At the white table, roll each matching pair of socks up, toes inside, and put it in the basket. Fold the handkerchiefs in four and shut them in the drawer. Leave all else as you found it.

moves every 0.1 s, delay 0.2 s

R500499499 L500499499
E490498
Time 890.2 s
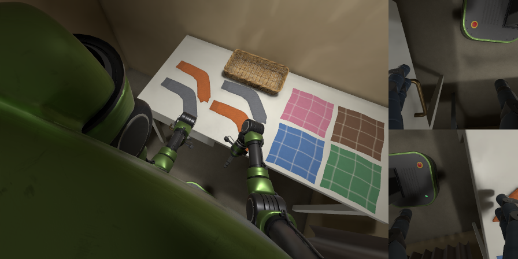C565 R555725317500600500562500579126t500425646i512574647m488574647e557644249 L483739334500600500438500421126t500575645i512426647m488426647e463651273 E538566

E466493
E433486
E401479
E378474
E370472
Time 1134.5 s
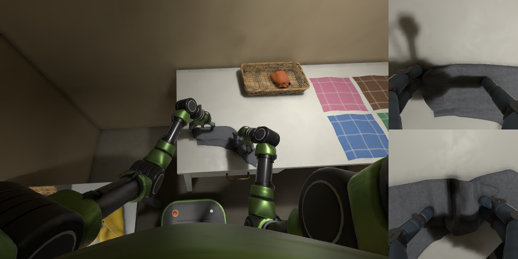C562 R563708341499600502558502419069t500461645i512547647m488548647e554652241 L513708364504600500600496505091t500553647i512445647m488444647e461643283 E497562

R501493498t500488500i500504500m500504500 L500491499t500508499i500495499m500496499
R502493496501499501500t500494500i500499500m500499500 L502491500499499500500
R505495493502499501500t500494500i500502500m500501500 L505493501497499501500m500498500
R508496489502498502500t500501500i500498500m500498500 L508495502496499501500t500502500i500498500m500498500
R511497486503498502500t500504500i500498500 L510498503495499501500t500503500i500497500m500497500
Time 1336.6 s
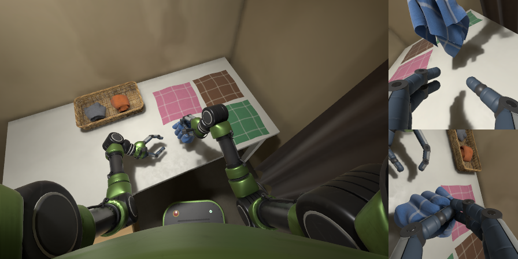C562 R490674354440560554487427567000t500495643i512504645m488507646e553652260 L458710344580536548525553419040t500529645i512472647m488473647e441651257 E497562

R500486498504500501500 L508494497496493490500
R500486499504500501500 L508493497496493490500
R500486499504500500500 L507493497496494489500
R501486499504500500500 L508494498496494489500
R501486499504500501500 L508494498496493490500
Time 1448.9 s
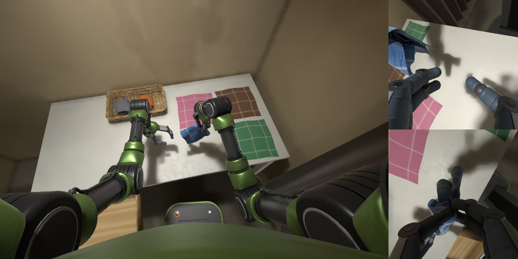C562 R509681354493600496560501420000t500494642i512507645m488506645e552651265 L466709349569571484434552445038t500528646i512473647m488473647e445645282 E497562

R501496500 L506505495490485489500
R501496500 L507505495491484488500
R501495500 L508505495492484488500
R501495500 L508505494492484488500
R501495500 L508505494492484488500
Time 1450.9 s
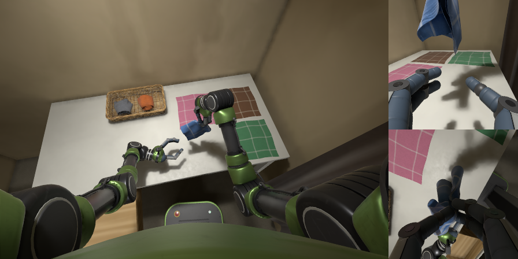C562 R510674357493600496560501420000t500494642i512507645m488506645e551650269 L481718343587510548547515413038t500528646i512473647m488473647e439647274 E497562

R501497500 L507503495494489492500
L504501496497493495500
R500498500 L503500498499496497500
hold
R500499499
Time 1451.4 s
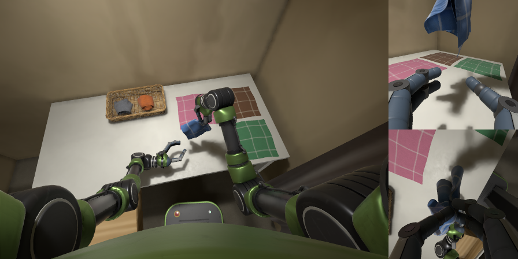C562 R510673357493600496560501420000t500494642i512507645m488506645e550650270 L483719342578504562562501422038t500528646i512473647m488473647e441649269 E497562

L500499499500500500500
hold
hold
hold
hold
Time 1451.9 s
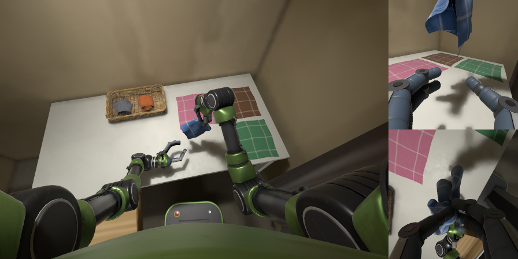C562 R510673357493600496560501420000t500494642i512507645m488506645e550650270 L484719342578503563563500422038t500528646i512473647m488473647e441649269 E497562

L501500499500499500500
L503500499500498500500
L506500499501495499500
L510499500502491498500
L515499500503487497500
L517499501504484497500
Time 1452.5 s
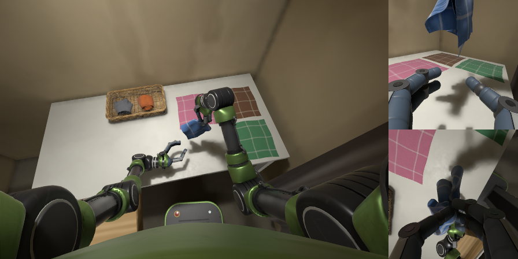C562 R510673357493600496560500420000t500494642i512507645m488506645e550650270 L484720342576503565565500424038t500528646i512473647m488473647e442649267 E497562

L516500500504485497500
L513500500503487497500
L509500500502491498500
L505500500
hold
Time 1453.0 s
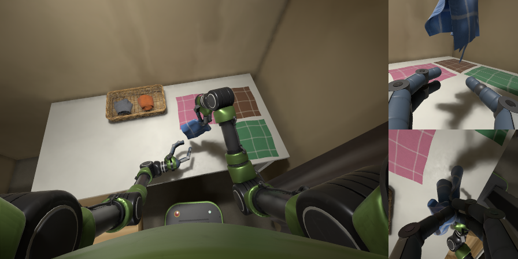C562 R510673358493600496560501420000t500494642i512507645m488506645e550650270 L491719343561496579579500439038t500528646i512473647m488473647e446651260 E497562

hold
hold
L501499499
R500498498 L501498499
R500497498 L502497499500501500500
R500495497 L503496500501502500500
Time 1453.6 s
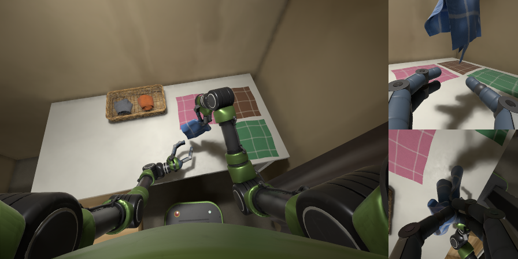C562 R510673358493600496560501420000t500494642i512507645m488506645e550650270 L492719343557495582582500442038t500528646i512473647m488473647e446651259 E497562

R500492496 L504495500501503499500
R499490494 L505493501501504499500
R499489494 L505492502501505499500
R499489494 L506491502501506499500t500499499i500502499m500502499
R499488494 L506492502501506500500t500495499i500504499m500504499
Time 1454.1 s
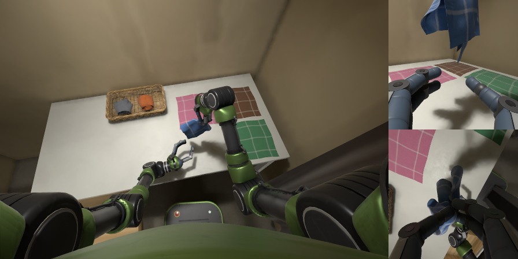C562 R510670356493600496560501420000t500494642i512507645m488506645e550650270 L493718344561494579579500439038t500528646i512473647m488473647e446651259 E497562

R499488494 L506492502501505500500t500499500i500501500m500501500
R499488494 L506491502501505500500t500497500i500503500m500503500
R499489494 L506491502501505499500t500501500i500499500m500499500
R500490494 L506490502501505499500
R500492495 L506490502t500501500i500499500m500499500
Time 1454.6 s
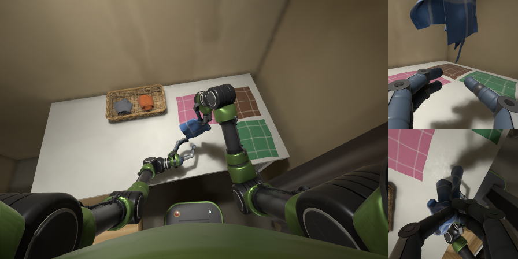C562 R510665354493600496560501420000t500494642i512507645m488506645e550650270 L496714345567493574574500433032t500525645i512476647m488476647e446651261 E497562

R500495497 L506490503500502500500
R500496498 L505489503t500497500i500503500m500503500
L505488503500501500500i500503499
L504488503i500503500
L504489502t500496499i500504499m500503499
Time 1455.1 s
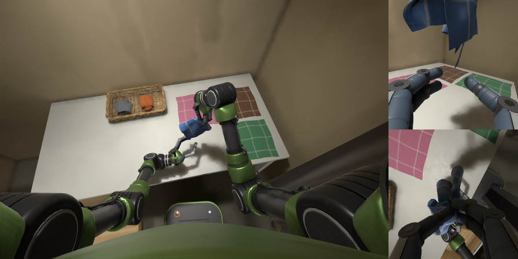C562 R509662353493600496560501420000t500494642i512507645m488506645e549650271 L499710347570492571571500430032t500525645i512476647m488476646e447651261 E497562

L503489502t500491497i500508498m500507498
L502490501t500498500i500501500m500502500
L501492500t500503501i500498501m500498501
Lt500505502
L501497500
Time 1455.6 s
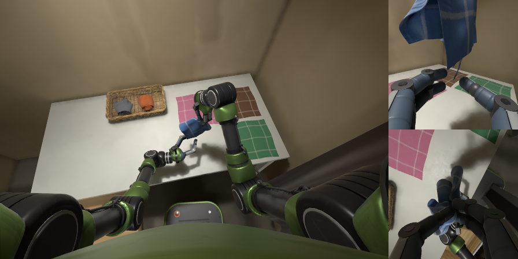C562 R509662353493600496560500420000t500494642i512507645m488506645e549650271 L500705348570492571571500429020t500519644i512482645m488481646e447652257 E497562

Lm500499500
hold
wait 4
L501499500
L501498501
L502498502
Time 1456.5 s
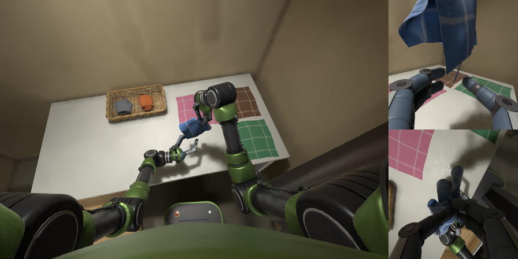C562 R509662353493600496560501420000t500494642i512507645m488506645e549650271 L500704348570492571571500429027t500523645i512479646m488478646e447652256 E497562

L502498501
L501498501
hold
hold
hold
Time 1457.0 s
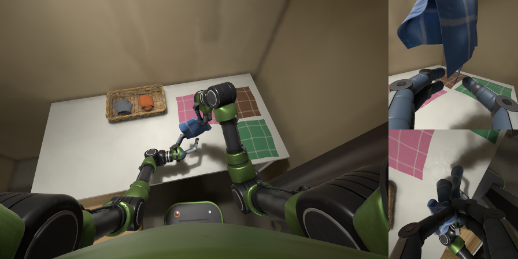C562 R509662353493600496560501420000t500494642i512507645m488506645e549650271 L501704349570492571571500429027t500523645i512479646m488478646e447652257 E497562

Lt500499500i500501500m500501500
Lt500493498i500505499m500505499
Lt500498500i500502500m500502500
Lt500493498i500506499m500506499
Lt500502501i500499501m500499501
Lt500496499i500503499m500503499
Lt500500502i500501501m500501501
Lt500497499i500503499m500503499
Lt500501501i500500501m500501501
hold
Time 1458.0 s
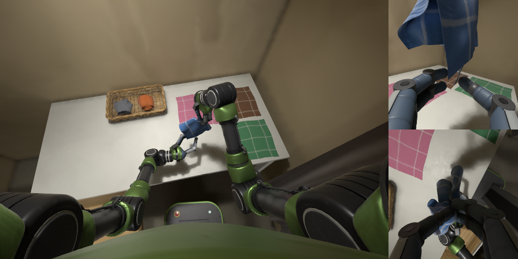C562 R509662353493600496560501420000t500494642i512507645m488506645e549650271 L501703349570492571571500429016t500517645i512484646m488483646e447652257 E497562

Lt500501500
Lt500494498i500505498m500504498
Lt500498499i500502499m500502499
Lt500493498i500506498m500506498
Lt500490496i500509497m500509497
Lt500488495i500510496m500511496
Lt500503502i500498501m500498501
Lt500509504i500493503m500494503
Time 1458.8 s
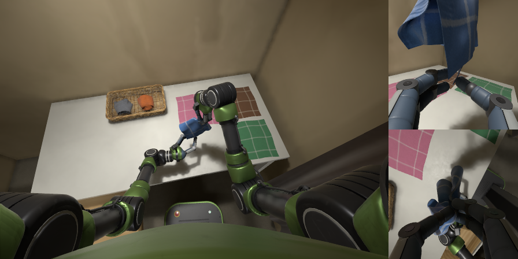C562 R509662353493600496560501420000t500494642i512507645m488506645e549650271 L501703349570492571571500429004t500510643i512489645m488489645e447652257 E497562

Lt500507504i500495503m500495503
Lt500496499i500503500m500503500
Lt500499501i500501501m500501501
Lt500497499i500503499m500503499
Lt500503502i500498501m500498501
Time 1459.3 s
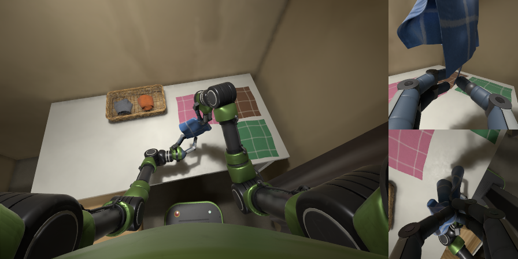C562 R509662353493600496560501420000t500494642i512507645m488506645e549650271 L501703349570492571571500429006t500512644i512488646m488489646e447652257 E497562

Lt500502501i500499500
Lt500498501i500503501m500503501
Lt500496500
Li500504500m500505500
Lm500502500
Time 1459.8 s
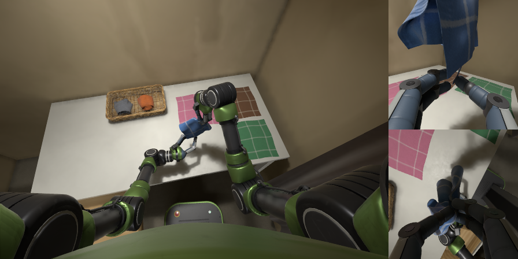C562 R509662353493600496560501420000t500494642i512507645m488506645e549650271 L501703349570492571571500429002t500510645i512490647m488491647e447652257 E497562

Lt500495498i500505498m500505498
Lt500489495i500509496m500509496
Lt500486492i500512494m500512494
Lt500487493i500511495
hold
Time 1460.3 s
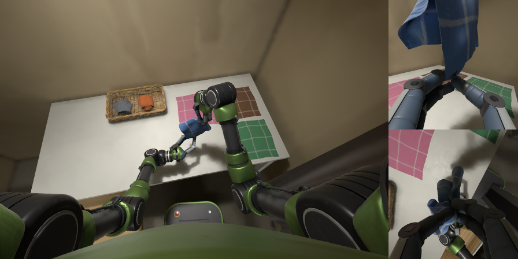C562 R509662353493600496560501420000t500494642i512507645m488506645e549650271 L501703349570492571571500429000t500505644i512495646m488497645e447652257 E497562

hold
hold
L499499498
R500500499 L496498497501500502500
L493497496501500504500
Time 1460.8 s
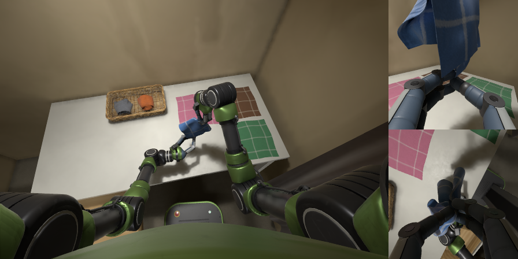C562 R509662353493600496560501420000t500494642i512507645m488506645e549650271 L501703349570492571571500429000t500504643i512495645m488498645e447652257 E497562

R501501499 L489495496502499506500
R501501499 L485493495502499508500
R502502499 L484492494502499509500
R502503499 L483490494502499510500
R502504500 L484488495503498512500
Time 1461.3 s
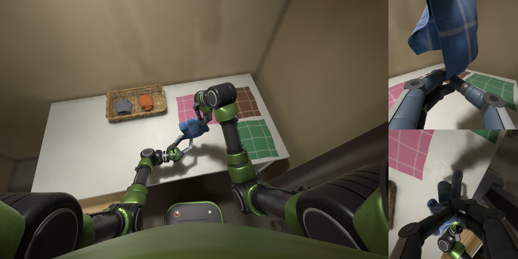C562 R510663353493600496560501420000t500494642i512507645m488506645e549650271 L496702348570496571571507430000t500504643i512495645m488498645e446652252 E497562

R502504500 L485486496503498513500
R503505500 L487485497504498514500
R503505500 L487484497504498515500
R503505500 L488484497504498515500
R503505500 L488484497503498514500
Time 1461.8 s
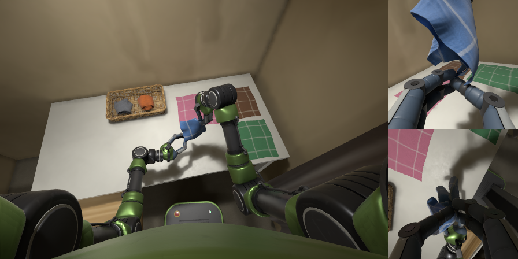C562 R511665354493600496560500420000t500494642i512507645m488506645e550650270 L489697346568507573569524432000t500503643i512496646m488498645e447652241 E497562

R503504500 L490486498503499512500
R502503500 L492489498502499509500
R501502500 L496493499501499506500
L498496499501500503500
hold
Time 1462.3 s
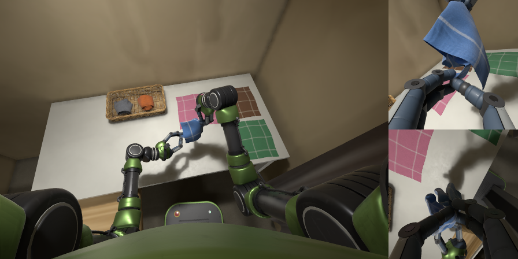C562 R512667354493600496560500420000t500494642i512507645m488506645e550650270 L485691346565516575565540435000t500503643i512496646m488498645e448652234 E497562

hold
hold
hold
hold
L500500499t500490495m500508496
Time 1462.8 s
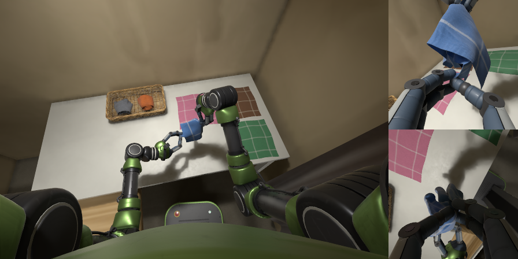C562 R512667354493600496560500420000t500494642i512507645m488506645e551650269 L484690346565517574564542435000t500503643i512496646m488498645e448652233 E497562

L500501499t500494497i500506497m500504498
Lt500502500i500499499m500497500
L500502499t500510503i500492501m500490502
L500503499i500493501m500492501
L500505498500503499500t500515502i500487501m500488501
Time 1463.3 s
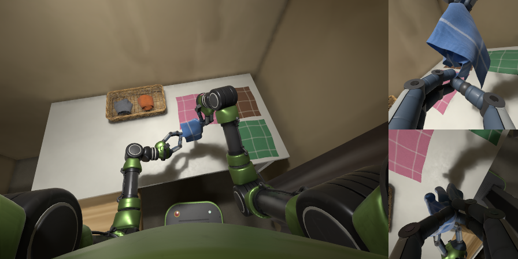C562 R512667354493600496560501420000t500494642i512507645m488506645e551650269 L484691346565517574564541435000t500505643i512495645m488496645e448652233 E497562

L499507498499505497500t500506501i500495501m500495501
L498511498499509495500t500508500i500492500m500491500
L497513498498512493500m500494500
L497515498498514491500
L497514497498515490500t500503500i500497500m500496500
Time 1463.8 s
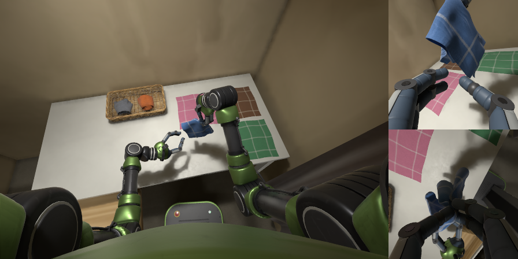C562 R512667354493600496560501420000t500494642i512507645m488506645e550650269 L484694346571515569560538430018t500519646i512483647m488483646e448652237 E497562

L498513495498516490500t500504500i500495500m500495500
L498512494498516490500i500496500
L499510493498516490500
L500509493498515490500m500499500
L501507494498512492500
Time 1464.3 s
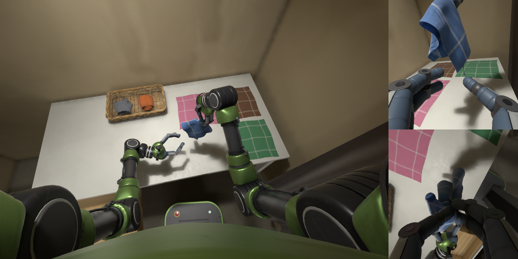C562 R512667354493600496560501420000t500494642i512507645m488506645e551650269 L483701343586504550547527416030t500524646i512477646m488477646e444652254 E497562

L501505495499510494500
L501502496499506497500
L500501497500504498500
hold
hold
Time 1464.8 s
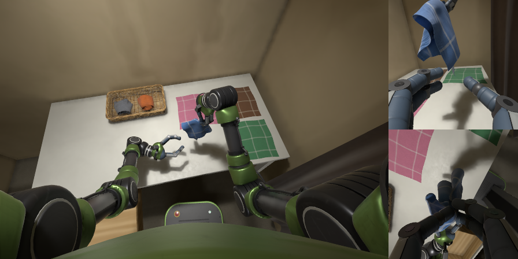C562 R512667354493600496560500420000t500494642i512507645m488506645e551650269 L483703341593495536536521409031t500525646i512476646m488476646e441649270 E497562

hold
hold
hold
hold
R501499499
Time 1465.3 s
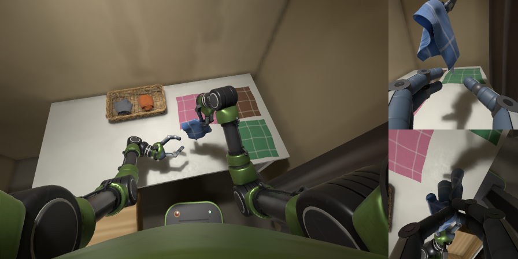C562 R512667354493600496560501420000t500494642i512507645m488506645e551650269 L483703341594495535535521409031t500525646i512476646m488476646e440648272 E497562

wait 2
L501499499
L502498500
L505497502
L509496504
L513495507
L516494508
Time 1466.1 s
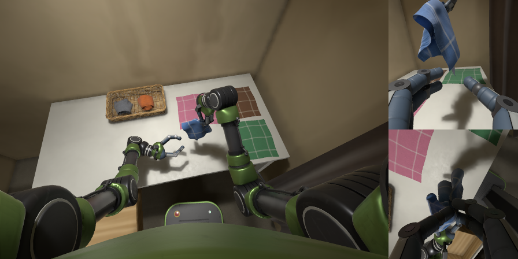C562 R512667354493600496560501420000t500494642i512507645m488506645e551650269 L484703341594495535535521409031t500525646i512476646m488476646e440648272 E497562

L518494509
L518495508
L517496507
L515497505
L512498503
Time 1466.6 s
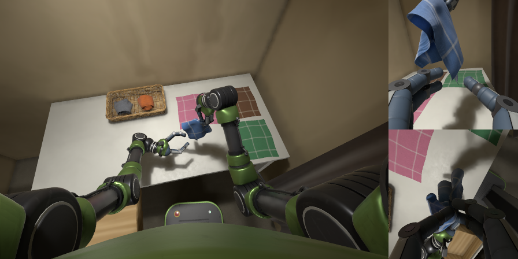C562 R512667354493600496560501420000t500494642i512507645m488506645e551650269 L490701345594495535535521409031t500525646i512476646m488476646e442648274 E497562

L510499502
hold
L503499500
hold
L501499499
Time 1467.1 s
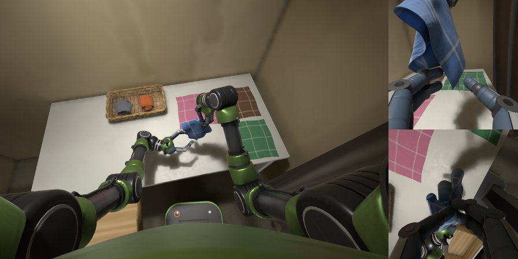C562 R512667354493600496560501420000t500494642i512507645m488506645e551650269 L496700347594495535535521409031t500525646i512476646m488476646e444647275 E497562

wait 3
Lt500496500i500504500m500504500
Lt500497499i500502500m500502500
Lt500492498i500506499m500506499
Lt500498500i500501500m500501500
Lt500494499i500504499m500504499
Lt500499501i500502501m500502501
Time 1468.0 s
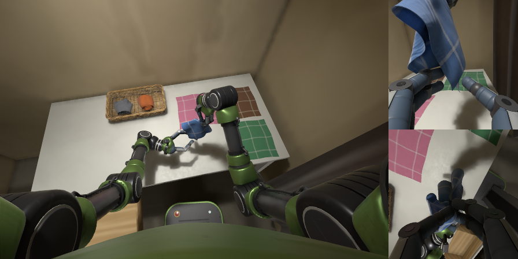C562 R512667354493600496560501420000t500494642i512507645m488506645e551650269 L496700347594495535535521409025t500521645i512479646m488479646e444647275 E497562

Lt500498501i500504501m500504501
Lt500497499i500503499m500503499
Lt500499500i500502500m500502500
hold
Lt500498501i500503501m500503501
Lt500501500i500500501m500499500
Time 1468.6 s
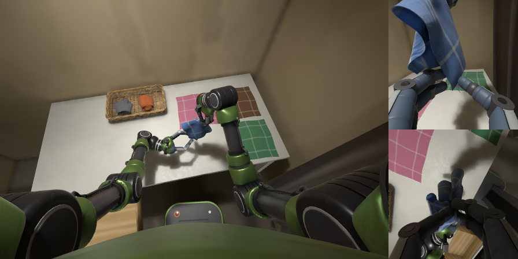C562 R512667354493600496560501420000t500494642i512507645m488506645e551650269 L496700347594495535535521409015t500516645i512484647m488484647e444647275 E497562

Lt500496499i500504499m500503499
Lt500498500i500503500m500503500
Lt500494498i500505498m500505499
Lt500490496i500508497m500508497
Lt500487494i500511496m500511496
Lt500489495i500510496
Lm500507498
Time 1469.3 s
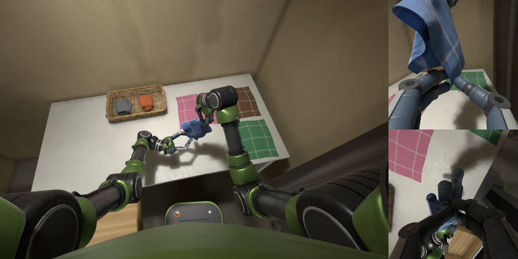C562 R512667354493600496560501420000t500494642i512507645m488506645e551650269 L496700347594495535535521409000t500508642i512492645m488491645e444647275 E497562

Lt500492497i500507497
hold
Li500508497
Lm500506498
hold
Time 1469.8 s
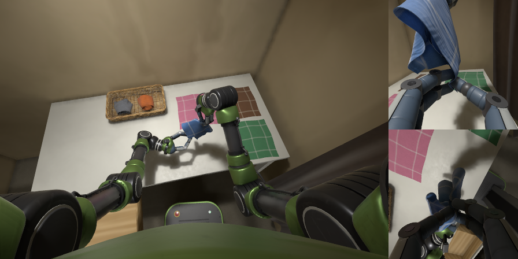C562 R512667354493600496560501420000t500494642i512507645m488506645e551650269 L496700347594495535535521409000t500505642i512493645m488495644e444647275 E497562

Lt500492496
Lm500506497
Li500509496
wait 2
L500499499500500501500
L499497499500500502500
R501500499 L496494499501499505500
R502501499 L492490498502498508500
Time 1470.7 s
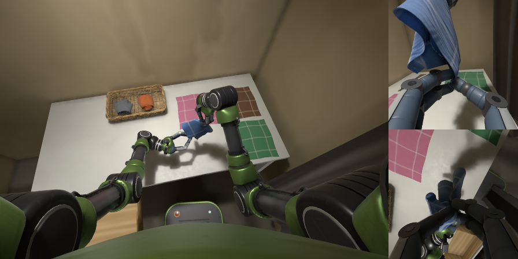C562 R512667354493600496560501420000t500494642i512507645m488506645e551650269 L496700347594495535535521409000t500505642i512493645m488495644e444647275 E497562

R502502499 L488486497504498512500
R502502499 L485482497505497515500
R503502499 L484479497506497517500
R503503499 L484478498506496518500
R503503499501499500500 L486478498506496518500
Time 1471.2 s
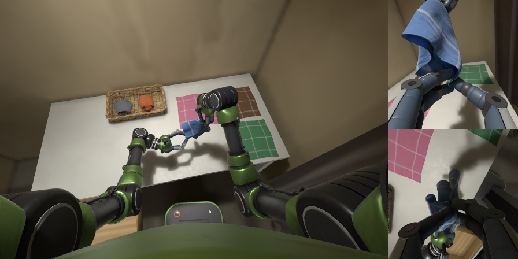C562 R512668354493600496560500420000t500494642i512507645m488506645e551650269 L492696347593507537534529411000t500505642i512493645m488495644e444650264 E497562

R502504500501498499500 L488478499507495518500
R502505500501496498500 L490477499507495518500
R502505500501495498500 L492477499508495517500
R502505499502495498500 L494477499508495517500
R501505499502495498500 L495477499508494517500
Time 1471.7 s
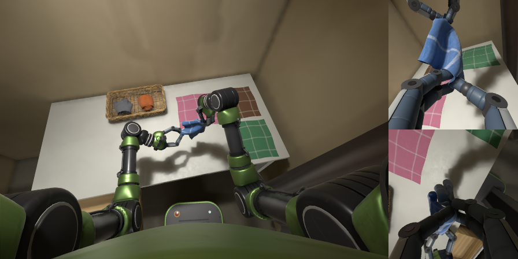C562 R513670355495600496562501422000t500494642i512507645m488506645e551651268 L486687347585529545528547416000t500505642i512493645m488495644e446652252 E497562

R501506499502495498500 L496477499508494517500
R501505500502494498500 L496477500508494517500
R501505500502494498500 L496476500508494517500
R500505500502493498500 L497475500508493516500i500509497
R498506499502492498500 L500474500509493515500
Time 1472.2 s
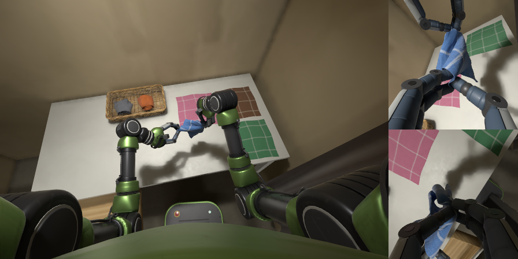C562 R514672355498600499569500427000t500494642i512507645m488506645e551651267 L483677347570544556520563425000t500505642i512493645m488495644e447652244 E497562

R496507499503491498500 L503472500510492515500
R495507498503490498500 L505470501511491514500t500491496i500509496
R494507498503489498500 L507469501511490513500m500506498
R493507498503489498500 L507470501511491513500
R493507498503489498500 L507471501511491512500
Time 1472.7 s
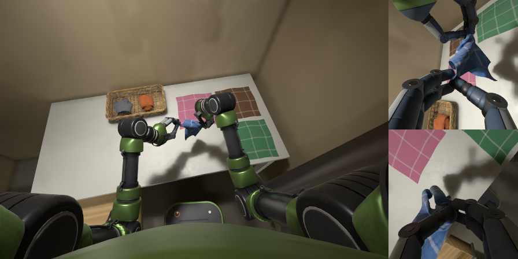C562 R513675355501600502577500437000t500494642i512507645m488506645e552651266 L482666348551550570511577437000t500505642i512494645m488496644e446652239 E497562

R494506499503490498500 L506475500510493510500
R496504499502492498500 L505479500508494508500
R498502499502495499500 L503486500505496505500
R499501499 L502492500503498503500
L501497499
